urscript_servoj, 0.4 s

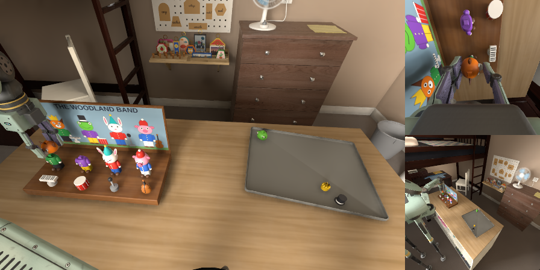R joints -83 107 94 58 73 96 -60, 615 515 929, 0 -1 -100, -100 9 0, 44. Torso joints 615. Base. Head 5 42. Camera 239 8 1352, 74 6 -67, 9 -100 0
servoj([-1.4464, 1.8594, 1.6461, 1.0184, 1.2762, 1.6679, -1.0525])
rq_move(161)
set_torso([0.615])
set_base([0.000, 0.000, 0.0000])
set_head([0.0860, 0.7328])

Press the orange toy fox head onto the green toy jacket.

servoj([-1.4256, 1.8361, 1.6700, 0.9574, 1.2957, 1.6403, -1.0979])
rq_move(184)
set_base([0.000, 0.000, -0.0001])
set_head([0.0872, 0.7329])
